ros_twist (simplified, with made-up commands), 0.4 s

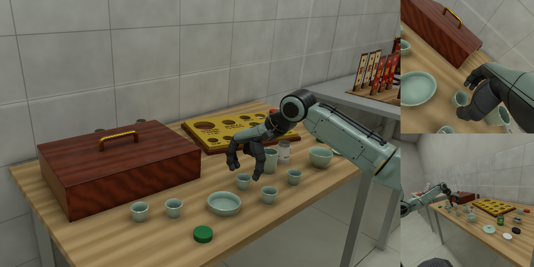R 506 54 62, 2 0 -100, 100 0 2, 60, tips 20 17 149, 31 95 150, 8 96 150, -13 48 79. Base. Camera -39 771 555, 66 -64 -40, -69 -72 3

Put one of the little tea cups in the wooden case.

twist: {linear: {x: 0.002, y: 0.005, z: -0.058}, angular: {x: 0.00, y: 0.00, z: 0.02}}
gripper: {position: 0.045}
thumb: {thumb_x: 0.000, thumb_y: 0.014, thumb_z: 0.000}
index: {index_x: 0.000, index_y: -0.017, index_z: 0.000}
middle: {middle_x: 0.000, middle_y: -0.017, middle_z: 0.000}
ring: {ring_x: 0.000, ring_y: 0.000, ring_z: 0.000}
cmd_vel: {linear: {x: 0.000, y: 0.000}, angular: {z: 0.000}}
